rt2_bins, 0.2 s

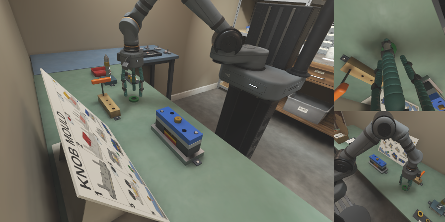R 502 -290 867, 0 0 -100, -100 0 0, 66. Base. Camera 833 408 1266, -52 -66 -55, -81 58 7

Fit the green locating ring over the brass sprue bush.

0 128 128 125 128 128 128 124 128 128 128
